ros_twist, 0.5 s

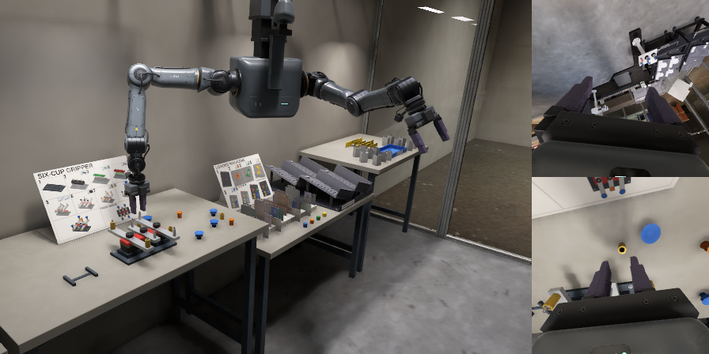R 154 -626 946, 0 0 -100, -51 86 0, 36. L 807 307 1357, 43 36 -83, -9 93 36, 94. Base. Camera 1877 -743 1658, -88 36 -31, 36 93 5

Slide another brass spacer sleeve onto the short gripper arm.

right_twist: {linear: {x: -0.016, y: 0.000, z: -0.083}, angular: {x: 0.00, y: 0.00, z: -0.01}}
right_gripper: {position: 0.036}
left_twist: {linear: {x: 0.000, y: 0.000, z: 0.000}, angular: {x: 0.00, y: 0.00, z: 0.00}}
left_gripper: {position: 0.094}
cmd_vel: {linear: {x: 0.000, y: 0.000}, angular: {z: 0.000}}
